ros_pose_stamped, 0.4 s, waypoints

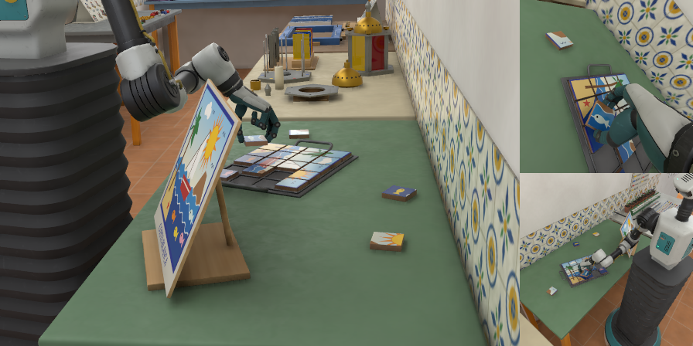R 291 -407 866, -1 3 -100, 49 -87 -4, 51, tips 16 14 124, 24 80 125, 6 80 125, -10 43 56, -22 42 51. Base. Camera -1370 -1008 1341, 90 32 -31, 32 -95 -4
pose: {position: {x: 0.2910, y: -0.4069, z: 0.8658}, orientation: {x: -0.967, y: -0.253, z: 0.003, w: 0.019}}
gripper: {position: 0.0514}
thumb: {thumb_x: 0.0156, thumb_y: 0.0139, thumb_z: 0.1242}
index: {index_x: 0.0239, index_y: 0.0802, index_z: 0.1252}
middle: {middle_x: 0.0065, middle_y: 0.0804, middle_z: 0.1250}
ring: {ring_x: -0.0101, ring_y: 0.0428, ring_z: 0.0561}
little: {little_x: -0.0217, little_y: 0.0417, little_z: 0.0505}
base: {forward: 0.0000, left: 0.0000, turn_left: 0.000}

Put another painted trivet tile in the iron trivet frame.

pose: {position: {x: 0.1672, y: -0.4173, z: 0.8659}, orientation: {x: -0.999, y: -0.010, z: 0.002, w: 0.054}}
gripper: {position: 0.0364}
thumb: {thumb_x: 0.0160, thumb_y: 0.0270, thumb_z: 0.1224}
index: {index_x: 0.0234, index_y: 0.0735, index_z: 0.1245}
middle: {middle_x: 0.0063, middle_y: 0.0740, middle_z: 0.1240}
ring: {ring_x: -0.0102, ring_y: 0.0431, ring_z: 0.0561}
little: {little_x: -0.0212, little_y: 0.0413, little_z: 0.0507}
base: {forward: 0.0000, left: -0.0001, turn_left: 0.000}
